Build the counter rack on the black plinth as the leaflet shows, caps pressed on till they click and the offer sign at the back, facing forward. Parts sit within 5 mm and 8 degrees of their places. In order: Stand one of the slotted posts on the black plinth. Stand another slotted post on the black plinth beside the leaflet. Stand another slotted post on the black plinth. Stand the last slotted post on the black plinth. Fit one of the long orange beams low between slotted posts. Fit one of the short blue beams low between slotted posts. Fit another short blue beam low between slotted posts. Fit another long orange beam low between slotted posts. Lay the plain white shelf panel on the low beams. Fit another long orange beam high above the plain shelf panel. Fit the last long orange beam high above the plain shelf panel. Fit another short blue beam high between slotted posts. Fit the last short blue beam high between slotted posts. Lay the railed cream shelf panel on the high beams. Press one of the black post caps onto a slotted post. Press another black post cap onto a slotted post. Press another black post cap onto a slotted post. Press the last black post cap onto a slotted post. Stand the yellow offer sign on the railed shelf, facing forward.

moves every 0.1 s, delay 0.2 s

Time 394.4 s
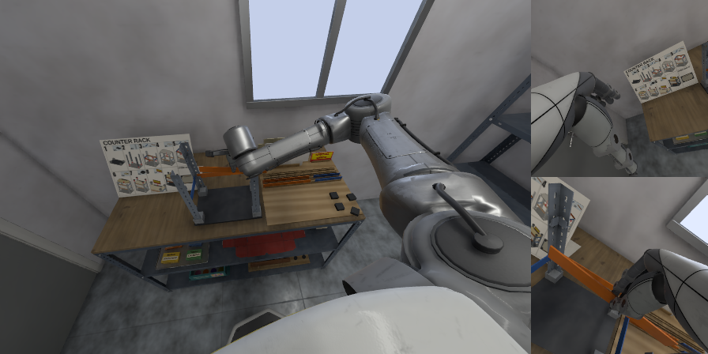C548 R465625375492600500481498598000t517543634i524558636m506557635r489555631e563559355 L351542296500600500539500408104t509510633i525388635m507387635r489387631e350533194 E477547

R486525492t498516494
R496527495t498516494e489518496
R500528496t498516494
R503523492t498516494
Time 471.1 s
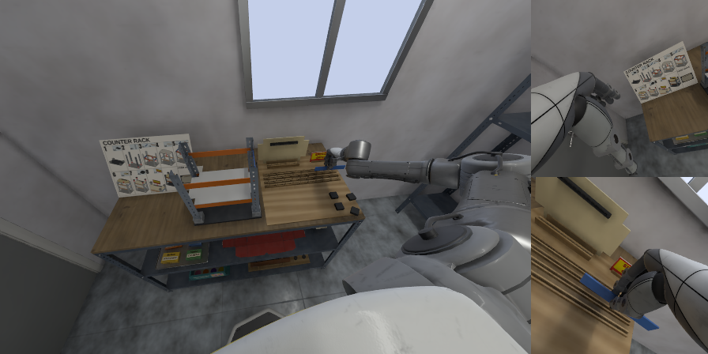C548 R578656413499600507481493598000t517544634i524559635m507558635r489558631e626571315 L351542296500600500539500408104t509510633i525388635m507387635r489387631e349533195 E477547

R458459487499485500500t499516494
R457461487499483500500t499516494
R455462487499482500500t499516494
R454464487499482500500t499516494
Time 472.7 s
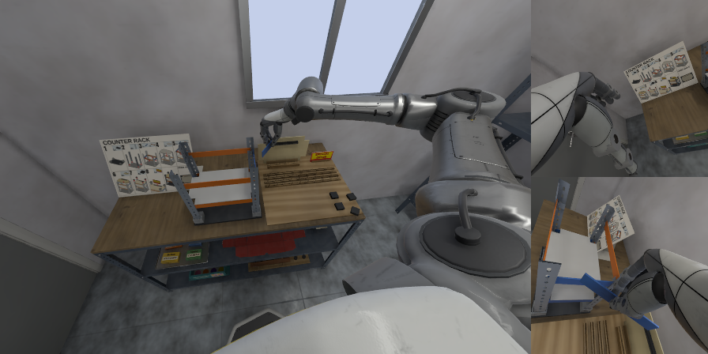C548 R504605393498600501409497541000t517544634i525559635m507558635r488558631e603550340 L351542296500600500539500408104t509510633i525388635m507387635r489387631e350533195 E477547

R445489484500482500500t498516494
R445492485500483500500t498516494
R445494485500484500500t498516494
R444497485500484500500t498516494
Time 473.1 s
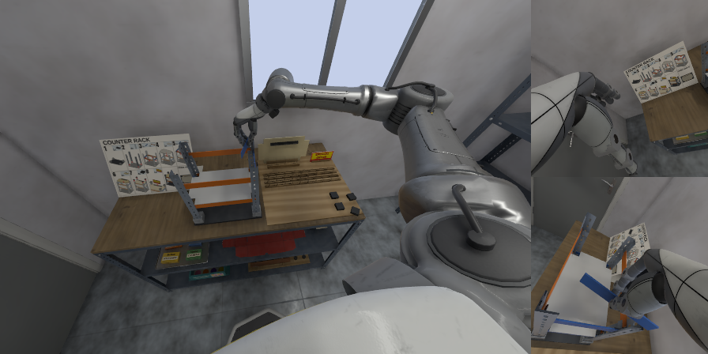C548 R478600386498600500401498511000t517544634i525559635m507558635r488558631e585550350 L351542296500600500539500408104t509510633i525388635m507387635r489387631e350533194 E477547

R445499485500485500500t498515494e441503511
R445501485500487500500t498515494e441504507
R446504485501489500500t498515494e443504503
R451508486501493500500t498515494
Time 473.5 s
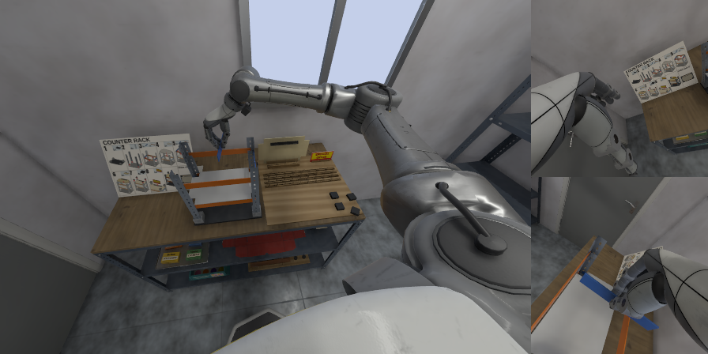C548 R455599380499600499401499488000t517544634i525559635m507558635r488558631e563552355 L351542296500600500539500408104t509510633i525388635m507387635r489387631e350533194 E477547

R457511488t498515494
R470514491t498515494
R483518494t497515495
R495523498t497515495
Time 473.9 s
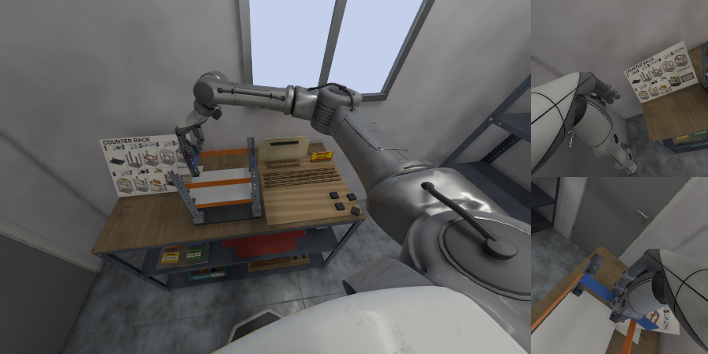C548 R434602374500600499403500477000t517544634i525559635m507558635r488558631e542554356 L351542296500600500539500408104t509510633i525388635m507387635r489387631e351533194 E477547

R499527499t497515495
R495523499t497515494
R489517498t497515494
R482508496t497515494
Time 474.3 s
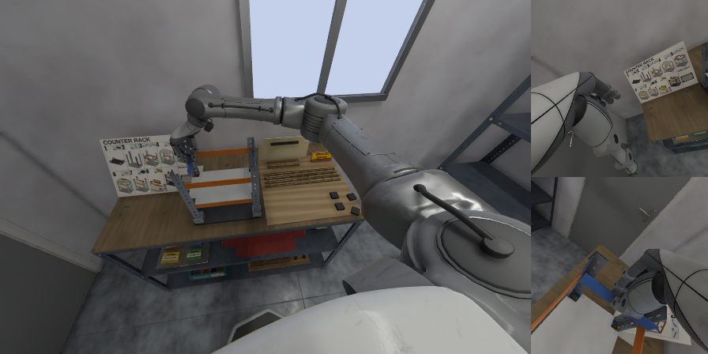C548 R429612373500600499403500478000t517544635i525559635m507558635r488558631e537560355 L351542296500600500539500408104t509510633i525388635m507387635r489387631e350533194 E477547

R480503495t497515494e476500495
R487499497t497515494
R496498499t497515494r500499500
Rt497515495
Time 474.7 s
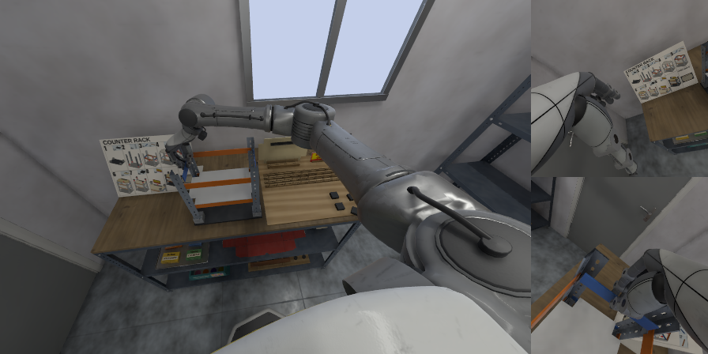C548 R422617372500600499403500478000t517544634i525559635m507558635r488558631e530563353 L351542296500600500539500408104t509510633i525388635m507387635r489387631e351533194 E477547

R503498499t497515495r500498499
Rt497515495
R497499499501501501500t496515494
R492500498502502501500t496515494r500499500
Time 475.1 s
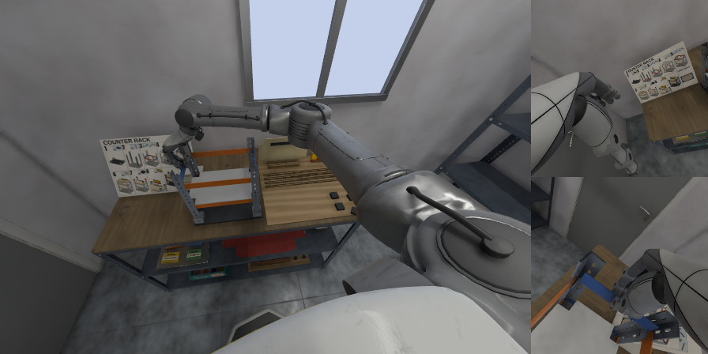C548 R421617372500600499402499478000t517544634i525559635m507558635r488557631e528562353 L351542296500600500539500408104t509510633i525388635m507387635r489387631e350533194 E477547

R490501498t496515494
R492502498t496515494
R496504498t496515494
R500506499t496515494
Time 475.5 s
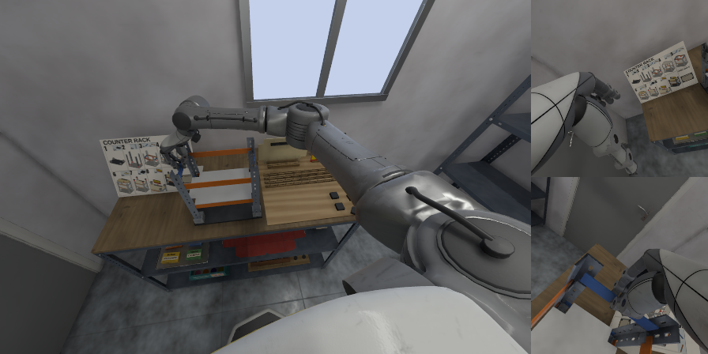C548 R418617372499600501402499480000t517544634i525559635m507558635r488557631e526563352 L351542296500600500539500408104t509510633i525388635m507387635r489387631e351533194 E477547

R503507499t496515494
R503508499t496515494
R504508499t496515494
R504507499t496515494
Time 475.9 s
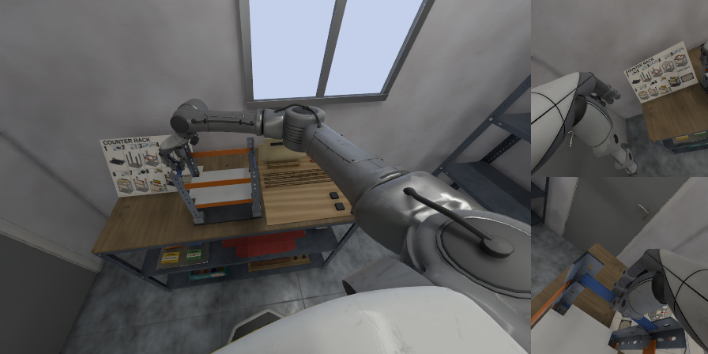C548 R416620372499600501402499480000t517544634i525558635m507558635r488557631e525564351 L351542296500600500539500408104t509510633i525388635m507387635r489387631e350533194 E477547

R504504499t496515495
Rt496515495
Rt495515494m500496498
Rt495515494
